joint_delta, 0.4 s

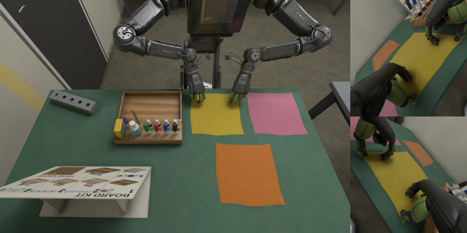R joints 79 42 -111 129 26 -65 83, 382 -87 15, 0 0 -100, 93 38 0, 40, tips 15 19 124, 23 74 125, 6 74 125, -10 40 66, -22 39 60. L joints 64 48 -93 129 -154 69 -109, 386 101 16, 0 0 -100, -93 37 0, 40, tips 15 -19 125, 24 -74 126, 6 -74 125, -10 -40 66, -21 -39 60. Torso joints 396. Base. Camera 952 -188 760, -51 -2 -86, 0 100 -2

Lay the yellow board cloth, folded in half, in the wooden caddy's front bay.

R504493494490502506503484t500505500i500496500m500496500r500499499l501500500 L499497500491500495498482t500494500i500506500m500505500l500500500 B500500500
